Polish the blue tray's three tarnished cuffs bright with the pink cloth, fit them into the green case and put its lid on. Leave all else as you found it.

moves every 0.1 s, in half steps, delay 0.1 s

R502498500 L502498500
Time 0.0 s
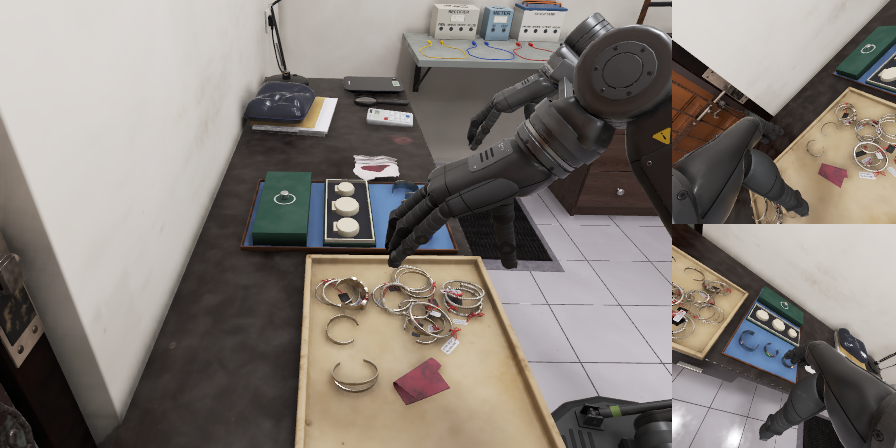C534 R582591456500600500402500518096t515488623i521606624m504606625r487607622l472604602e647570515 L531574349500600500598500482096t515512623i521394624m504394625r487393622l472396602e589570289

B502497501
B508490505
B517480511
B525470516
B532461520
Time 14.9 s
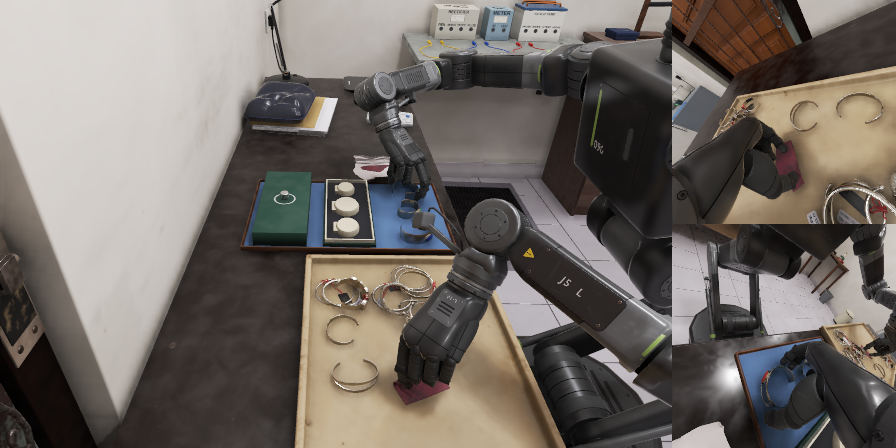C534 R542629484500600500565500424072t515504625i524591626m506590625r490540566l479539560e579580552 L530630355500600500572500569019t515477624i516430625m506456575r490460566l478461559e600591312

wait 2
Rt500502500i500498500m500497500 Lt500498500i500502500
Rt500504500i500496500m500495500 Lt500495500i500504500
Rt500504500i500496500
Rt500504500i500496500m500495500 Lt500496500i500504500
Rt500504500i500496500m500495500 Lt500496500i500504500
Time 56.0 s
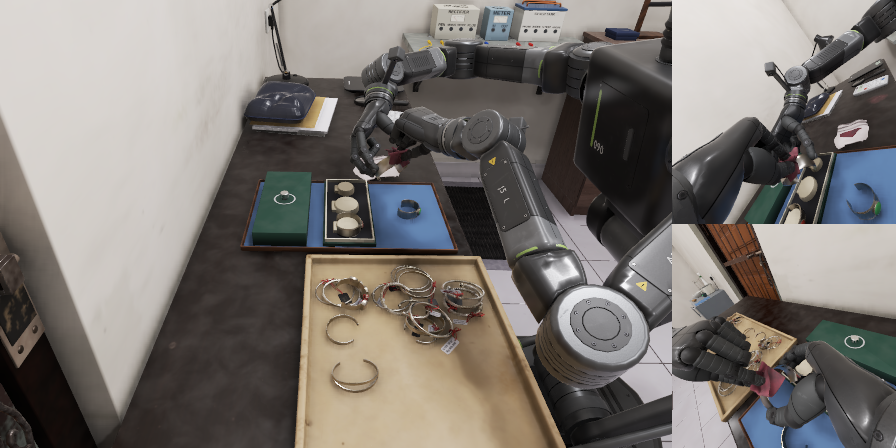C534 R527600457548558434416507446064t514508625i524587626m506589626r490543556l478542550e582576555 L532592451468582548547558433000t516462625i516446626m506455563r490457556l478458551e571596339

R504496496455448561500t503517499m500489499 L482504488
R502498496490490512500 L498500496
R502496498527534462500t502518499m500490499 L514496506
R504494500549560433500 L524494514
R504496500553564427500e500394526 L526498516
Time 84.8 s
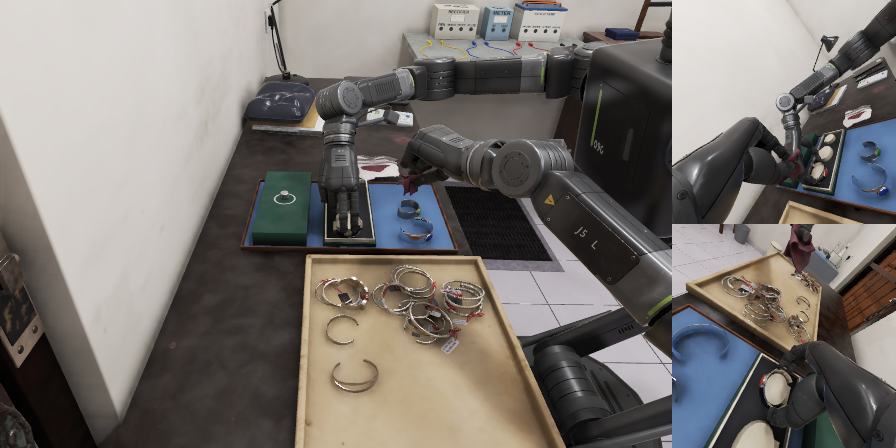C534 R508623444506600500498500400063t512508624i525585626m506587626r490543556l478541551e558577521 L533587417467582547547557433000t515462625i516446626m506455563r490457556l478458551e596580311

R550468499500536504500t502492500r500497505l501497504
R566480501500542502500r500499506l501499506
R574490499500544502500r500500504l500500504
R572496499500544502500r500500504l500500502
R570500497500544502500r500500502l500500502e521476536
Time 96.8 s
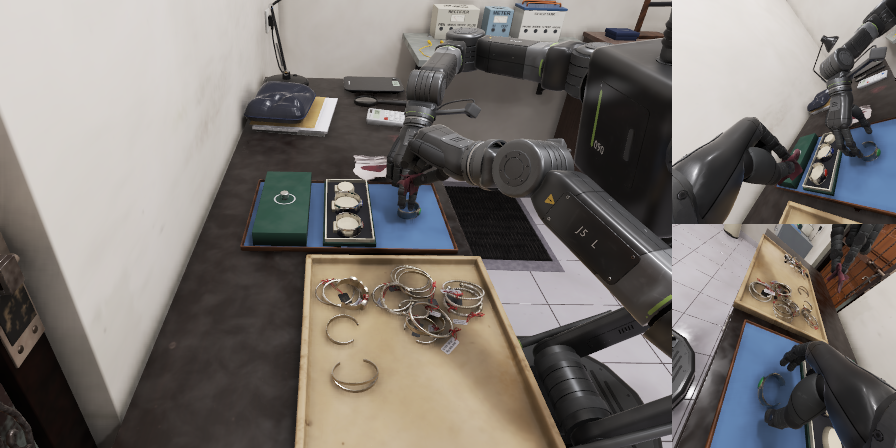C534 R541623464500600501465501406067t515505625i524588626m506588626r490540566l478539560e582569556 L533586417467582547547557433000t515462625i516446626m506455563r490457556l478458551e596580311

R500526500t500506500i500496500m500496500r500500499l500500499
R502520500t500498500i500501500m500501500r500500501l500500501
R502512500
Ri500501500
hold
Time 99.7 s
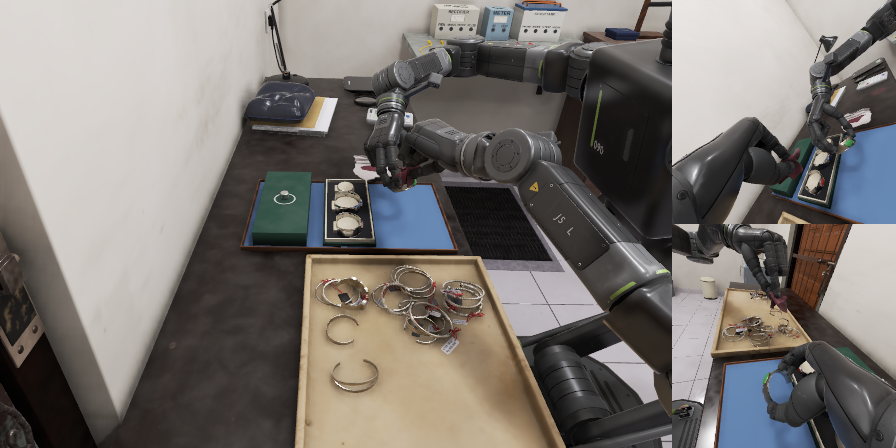C534 R534611461533587463444486418049t515514624i524577625m506578625r490541557l478541552e583573557 L533587426467582547547557433000t515462625i516446626m506455563r490457556l478458551e587584317

R478466494475516472500 L503504568
R478468492475514472500 L503502568
R478468492473514472500r499502499 L501502570
R480468492473514472500 L501502568e455516565
R486476494480512478500 L503502552
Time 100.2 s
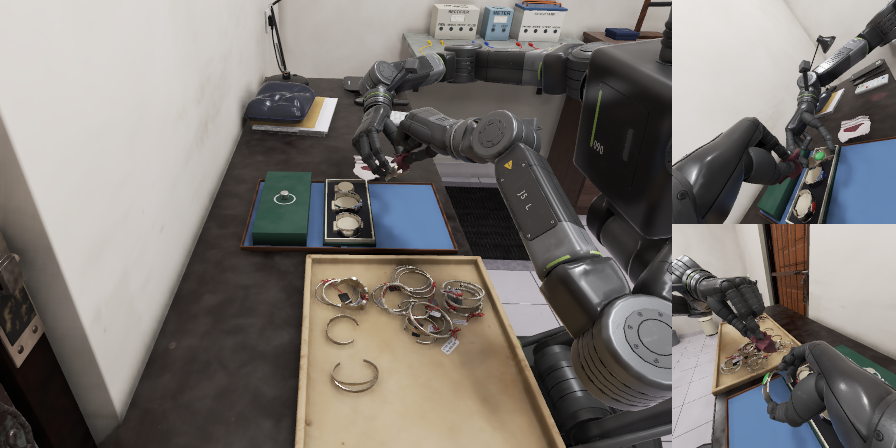C534 R529603459545568442431484429049t515514624i524577625m506578625r490542556l478542551e582577555 L533588442467582547547557433000t515462625i516446626m506455563r490457556l478458551e575591331

R494484496 L502500526
L502498506
hold
hold
hold
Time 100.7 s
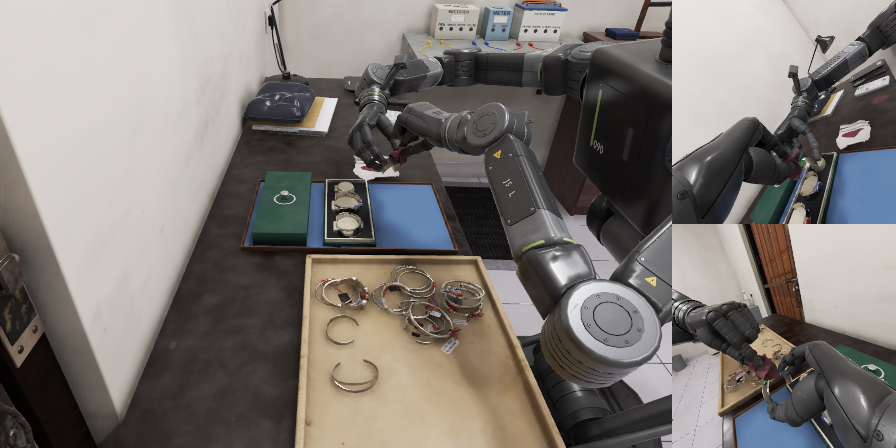C534 R527599458547558434426485434049t515514624i524577625m506578625r490543556l478542551e582579555 L533589449467582547547557433000t515462625i516446626m506455563r490457556l478458551e571592337

hold
R502498498 L502498496
R502498496
hold
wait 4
R502498498518522474500 L504508510
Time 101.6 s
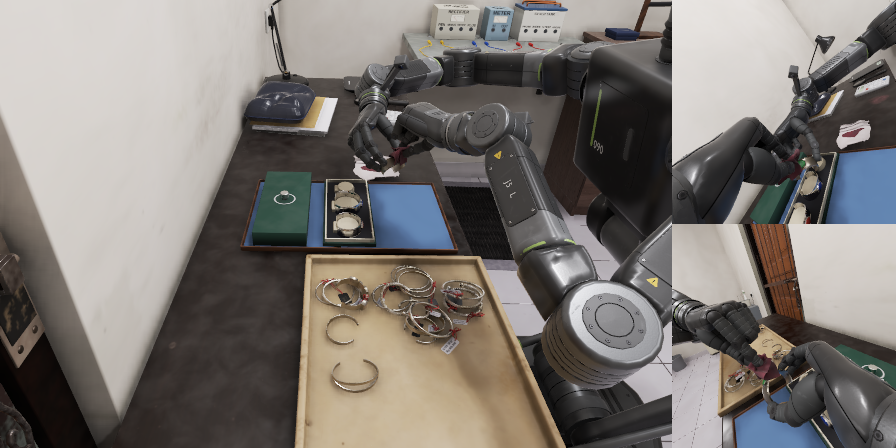C534 R527600457547558434426485434049t515514624i524577625m506578625r490543556l478542551e582579555 L533589449467582547547557433000t515462625i516446626m506455563r490457556l478458551e571592337

R502498498535544447500e498420512 L504518522
R502496500549560431500 L507524528
R502496502551562431500 L506518522
R500496500529536461500 L504510510
R502496498494492510500 L498500498
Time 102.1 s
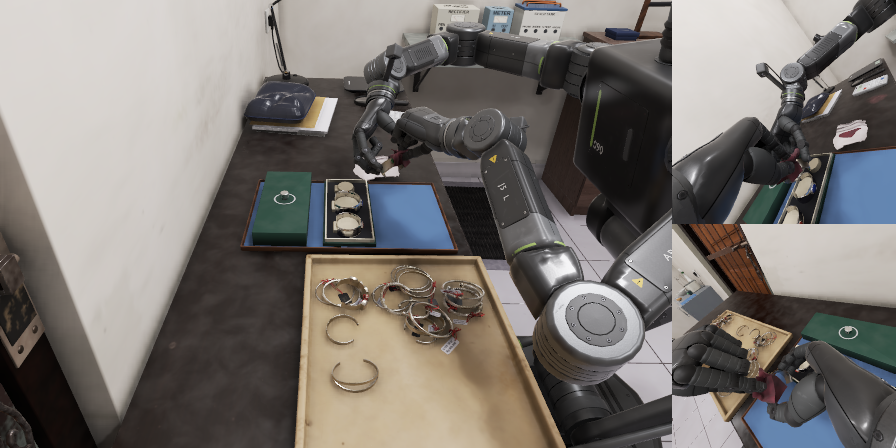C534 R528600457548557434412530462048t515514624i524577625m506578625r490543556l478542551e581563556 L534593453467582547547557433000t515462625i516446626m506455563r490457556l478458551e570596341

R502498498463456551500 L492498490
R502498500451442567500 L488496488
R502498500449440571500 L486496488
R506498496447436573500 L482500486
R504496496453444565500 L484502490500498500500
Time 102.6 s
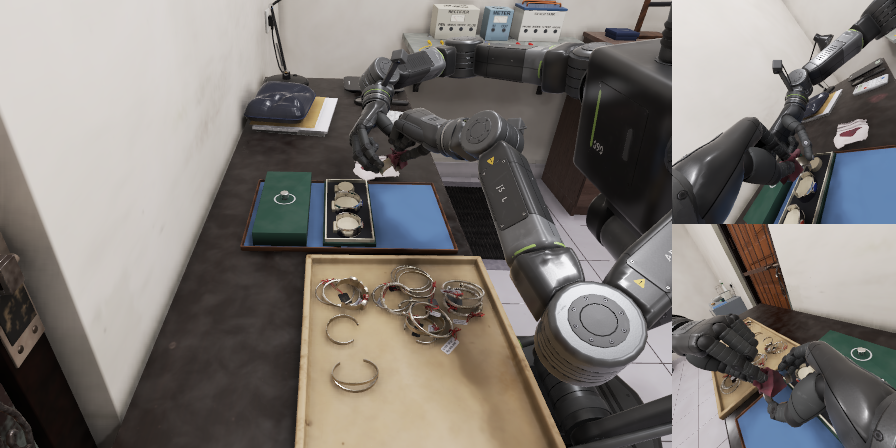C534 R527600458548558434421494438048t515515624i524578626m506579625r490543556l478542551e582576555 L532593452467582547547557433000t516462625i516446626m506455563r490457556l478458551e571595340

R504496496486486516500e498536486 L496502496
R502496498523530466500 L512496504
R504494500547558433500 L520494508
R502494500553564427500 L520496512
R502496498551564427500 L514502512
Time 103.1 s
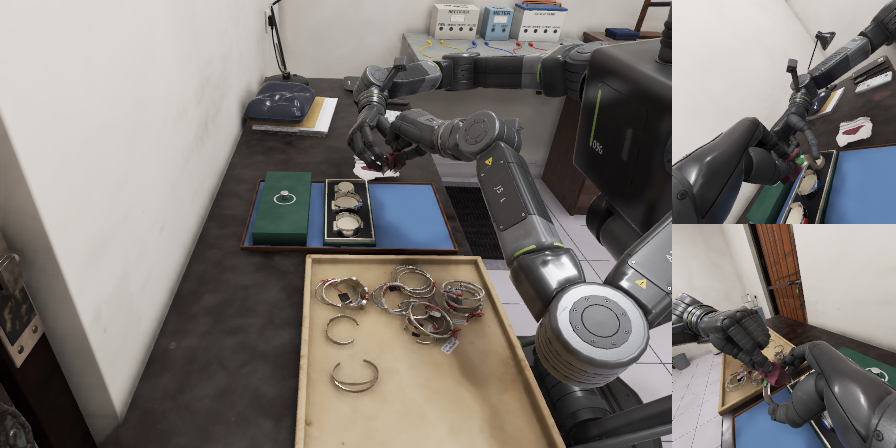C534 R528600457548558434424489436048t513514624i524576625m506578625r490543556l478542551e582579555 L532593451467582547547557433000t515462625i516446626m506455563r490457556l478458551e571595340

R500498498551562429500 L512506512
R500496498525532466500e488448492 L506504506
R500496498492488516500 L500498498
R502498498461452555500 L492496490
R502498500451440569500 L488494488
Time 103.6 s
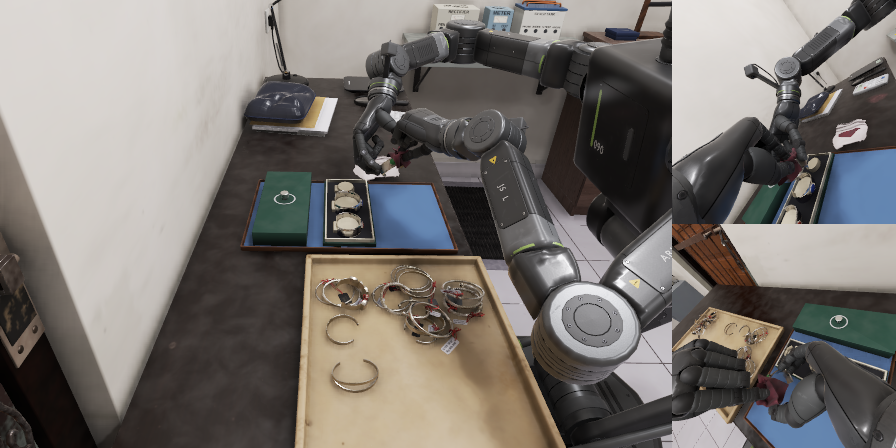C534 R527600457548558434412532465048t513514624i524577626m506578625r490543556l478542551e581565555 L534593453467582547548557433000t515462625i516446626m506455563r490457556l478458551e570596342

R502500500447438573500 L484496488
R506498498445434577500 L480500486
R504498496457450559500 L486504490
R504496496492494508500e500524492 L500500496
R502496498529536457500 L514496504
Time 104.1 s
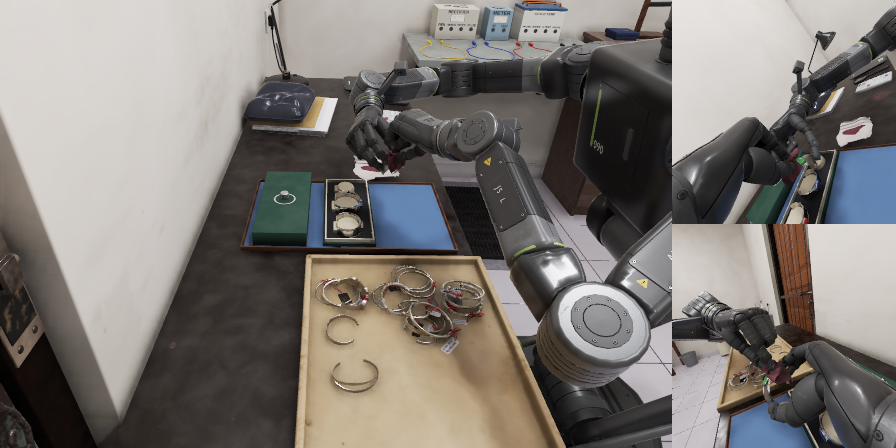C534 R527600457547558434441466427048t514515624i524577626m506578625r490543556l478542551e581587551 L530593451467582547548557433000t515462625i516446626m506455563r490457556l478458551e571595339

R504494500547558433500 L520494510
R502494500551562429500 L520498514
R502496498551564427500 L514504512
R500498498549560431500 L510506510
R500496496521528470500 L506502506
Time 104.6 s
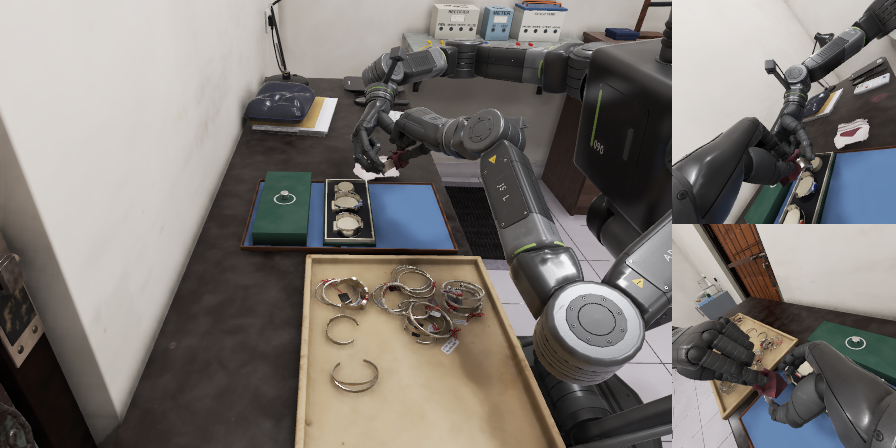C534 R528600458548557434413519454048t512514624i524576625m506578625r490543556l478542551e582572556 L533593453467582546548557433000t515462625i516446626m506455563r490457556l478458551e570596341

R502498498488484520500 L498496496
R502498498461450559500 L492496490
R502498500451438571500 L488494488
R502498500447436573500 L486498488
R506498498445434575500e491596462 L480502486
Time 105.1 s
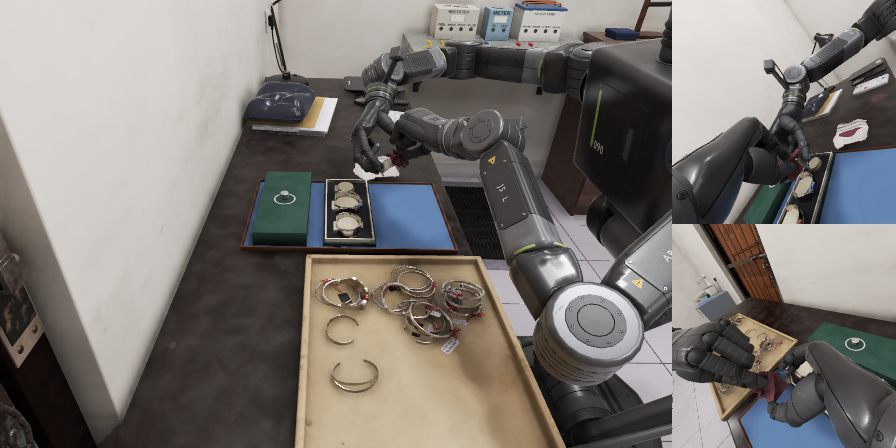C534 R527600457548558434417505444048t516515624i524578626m505579625r490543556l478542551e582577555 L533593453467582547547557433000t516462625i516446626m506455563r490457556l478458551e570596341

R504498498459454555500
R504496496498500500500 L500498498
R502496498533540451500 L514494504
R504494500549560429500 L518494510
R502496498551564427500e498398522 L518500512
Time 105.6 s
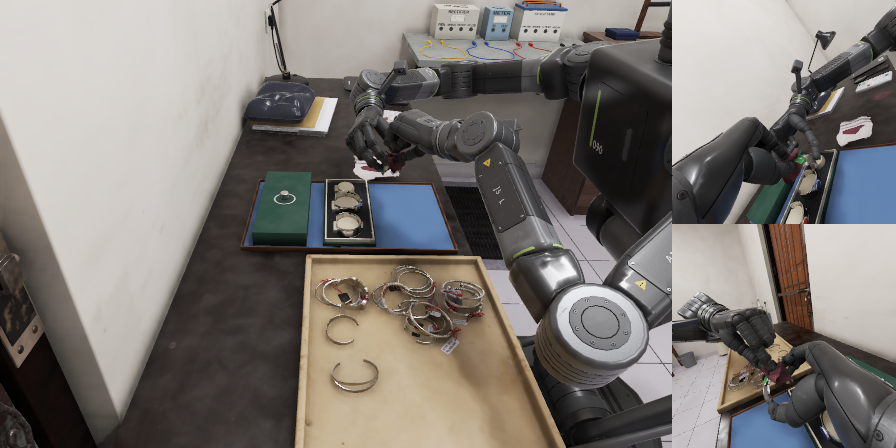C534 R527600457548558434430480431048t514514624i524577625m506578625r490543556l478542551e582584553 L531593451467582547548557433000t515462625i516446626m506455563r490457556l478458551e571595340

R500496498553564429500 L514504512
R498496498545556437500 L512504510
R500496496516518480500 L506502504
R502498498481476528500 L498498494e500490492
R504498500457448563500 L490496490
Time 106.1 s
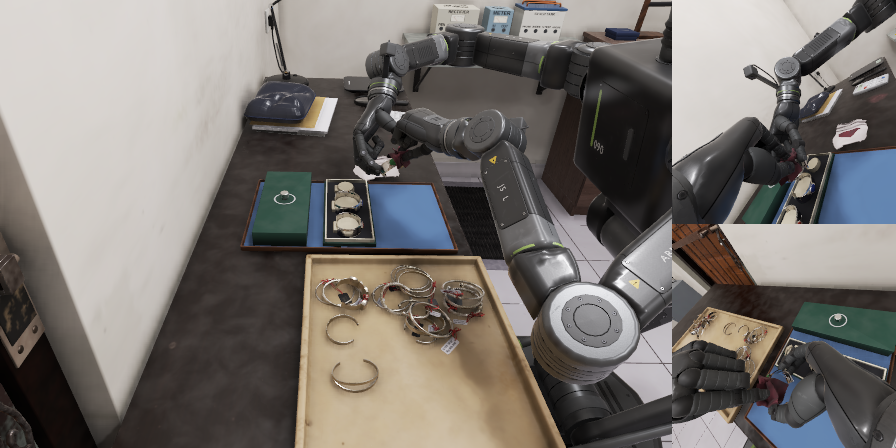C534 R527600457548557434413537469048t513514624i524577626m506578625r490543556l478542551e580566555 L534593453467582547548557433000t515462625i516446626m506455563r490457556l478458551e570597342

R502498502449440571500 L488494488
R504498500447436573500 L484496488
R504498496445434575500e485594456 L480502486
R502496496469464545500 L490502492
R504496496506510492500 L504498500
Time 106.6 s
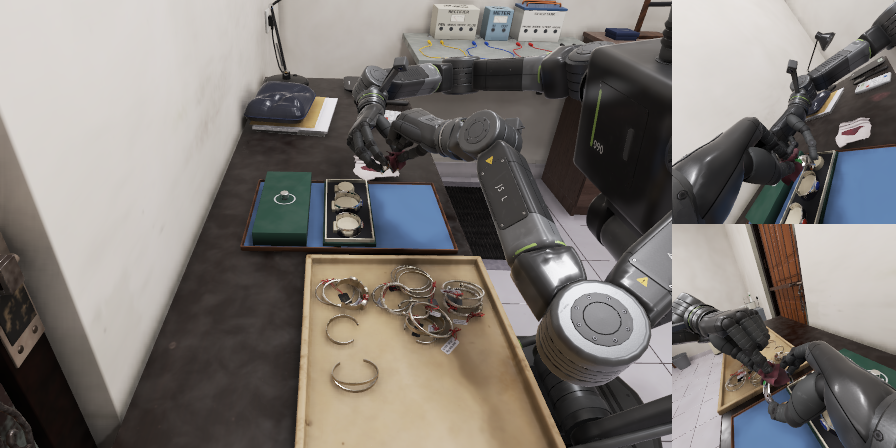C534 R527600458548558434435473429048t514515624i524577626m506579625r490543556l478542551e582586552 L531593451467582547548557433000t515462625i516446626m506455563r490457556l478458551e571594339

R504496500527534462500 L512492504
R504496500519526470500
hold
R500498498502502498500
hold
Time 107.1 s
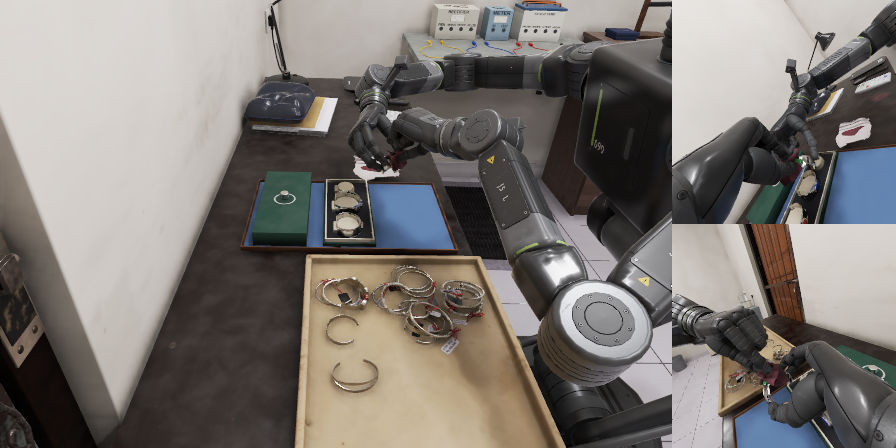C534 R528600458547558433427484434048t514514624i524577626m506578625r490543556l478542551e583582554 L531592451467582547548557433000t515462625i516446626m506455563r490457556l478458551e571594339

hold
L510482486
R502498500500498502500 L515470470500496500500
R494504508506490510500 L513472450500486496500
R484512516512482520500 L509490438500474490500
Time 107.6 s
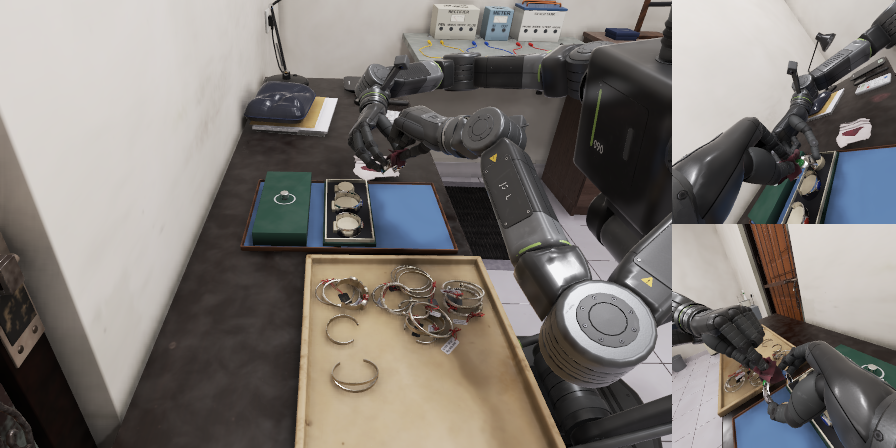C534 R527600458547558434426484434048t515514624i524577626m506578625r490543556l478542551e583582554 L532590449467582547548557433000t515462625i516446626m506455563r490457556l478458551e571593337

R478518524516478526500t501519497i499490498m500490498 L503504430500466484500
R478520526519476528500 L501512426498462484500
R478518526519476528500 L499514424498460484500
R480518526519476528500 L499514422498460484500
R480518526519476528500 L499514422498460482500
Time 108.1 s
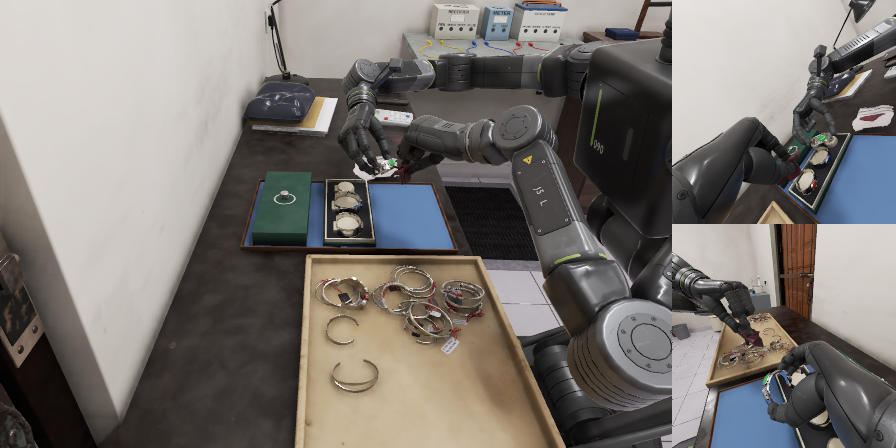C534 R523605463545574449442481421048t515514624i524576625m506578625r490543556l478542551e578581550 L533591433465586537569551448000t515462625i516446626m506455563r490457556l478458551e577593330

R480518526519476528500 L499516422498460482500e522488474
R480518526519474528500 L499516424498460482500e518486476
R480520526517474528500e482486484 L497514424498460484500e518486476
R480520526517476530500 L497514424496460484500e518488480
R480520526519476528500 L499514424496460484500e518488482
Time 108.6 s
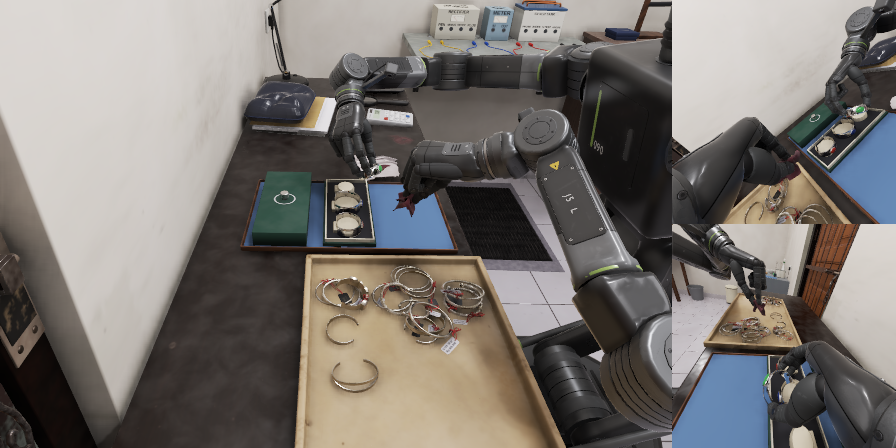C534 R517610470535588469463482409048t514514624i524576625m506578625r490543556l478542551e574579546 L532595414467591525588539474000t514462625i516446626m506455563r490457556l478458551e583591323

R482518526519476528500 L499516424498460482500e518490482
R482520526519476528500 L499516424498460482500e516490482
R483522528517476530500 L497514422498458484500
R483522528517476528500 L497512422498458484500
R483524528519476528500t500519497 L497514424498460484500
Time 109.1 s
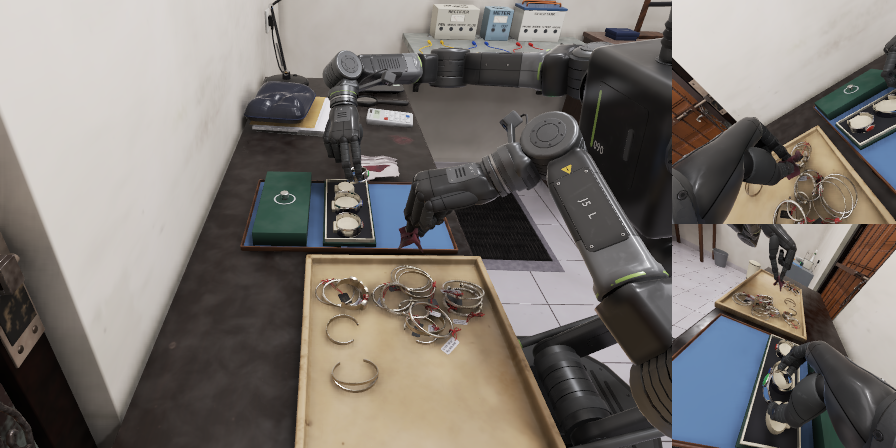C534 R512616477517598487485490402048t515514624i524576625m506578625r490543556l478542551e571577544 L531599396474596514596526504000t514462625i516447626m506455563r490457556l478458551e587588319

R484522524516478526500 L497516424498460482500
R490514516512484518500 L497520424498460484500
L497526424498460484500
L497536426498462484500
R502498500 L497542428498464484500
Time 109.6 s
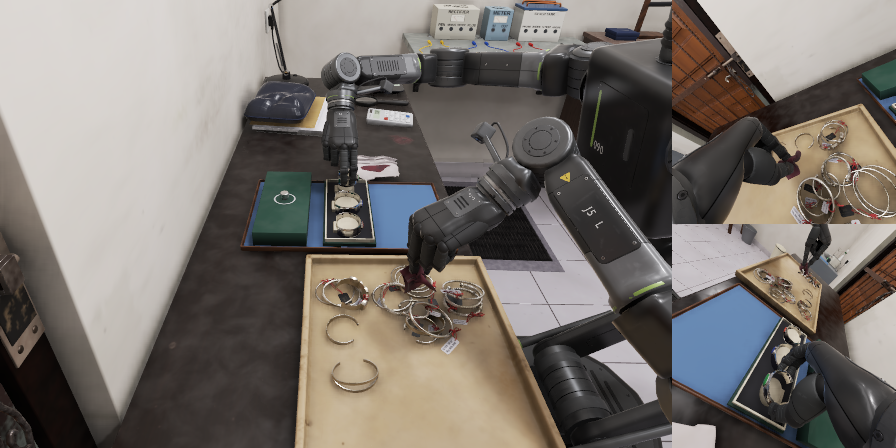C534 R508621483502600499501499400048t513514624i524576625m506578625r490543556l478542551e571577544 L531604378484598506593513535000t513462625i516447626m506455563r490457556l478458551e592587315

L497548428498464484500e520498488
L497548428498462484500
L497548428498462484500
L497544432498464486500
L499530454498476490500
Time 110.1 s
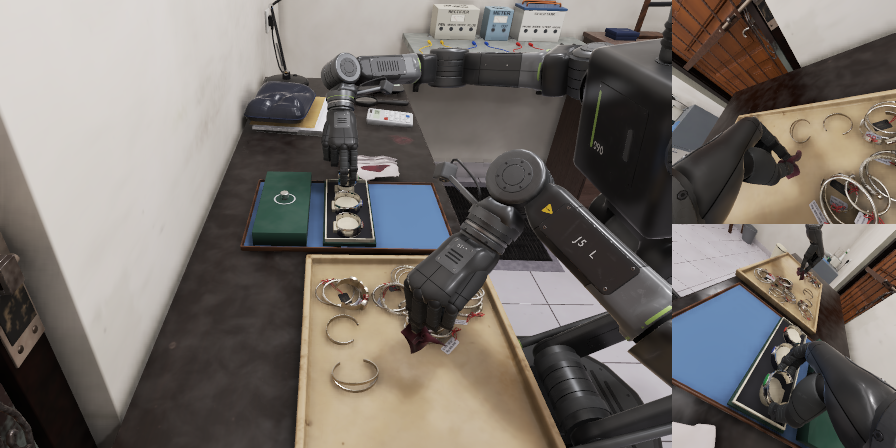C534 R508621483502600499501499400048t513514624i524576625m506578625r490543556l478542551e571577544 L530615360496600501579502561000t513462625i516447626m506455563r490457556l478458551e596587312

hold
hold
hold
hold
hold
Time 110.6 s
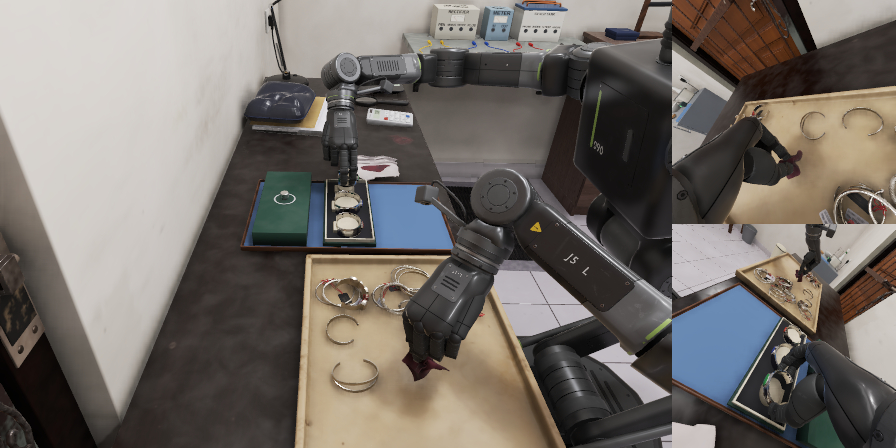C534 R508621483502600499501499400048t513514624i524576625m506578625r490543556l478542551e571577544 L530619355500600500572500569000t513462625i516447626m506455563r490457556l478458551e597588312

hold
hold
L500498502
hold
L502498502
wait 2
R500506500500504502500 L502508500
R500514500500508504500 L502520500
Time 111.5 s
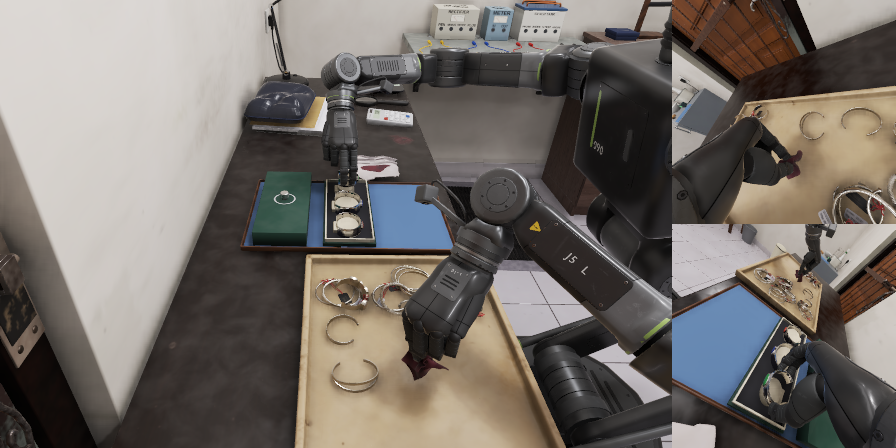C534 R508621483502600499501499400048t513514624i524576625m506578625r490543556l478542551e571577544 L530619355500600500572500569000t513462625i516447626m506455563r490457556l478458551e597588312

R500520502 L502528500
R500518502 L502528500
R500514504494500500500t502519497 L502528500
R502510504488500500500 L502528502
R502508506486500500500 L502518502
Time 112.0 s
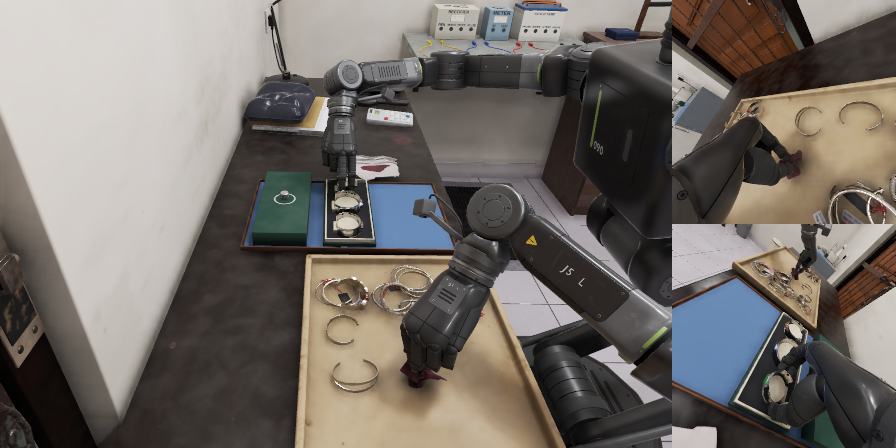C534 R507625483500600499498499400048t513514624i524576625m506578625r490543556l478542551e572579545 L530625355500600500572500569000t513462625i516447626m506455563r490457556l478458551e599590312

R502506504488500500500
hold
R502500500
hold
hold
R502498502t501510499i499495500m500495499 Lt504482493i503517493m500500501r500500501
